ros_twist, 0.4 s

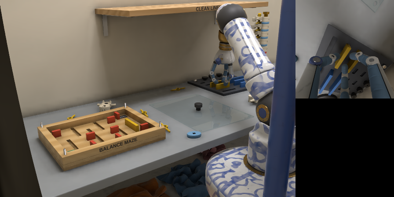R 552 -284 41, 9 1 -100, 100 -4 9, 29, tips 0 -23 146, 20 11 146, -19 11 146. Base. Camera -449 739 433, 81 -50 -32, -54 -84 -3

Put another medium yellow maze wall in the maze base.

twist: {linear: {x: 0.000, y: -0.001, z: -0.015}, angular: {x: 0.00, y: 0.18, z: 0.00}}
gripper: {position: 0.016}
thumb: {thumb_x: 0.000, thumb_y: 0.010, thumb_z: 0.000}
index: {index_x: -0.007, index_y: -0.003, index_z: 0.000}
middle: {middle_x: 0.007, middle_y: -0.003, middle_z: 0.000}
cmd_vel: {linear: {x: 0.000, y: 0.000}, angular: {z: 0.000}}
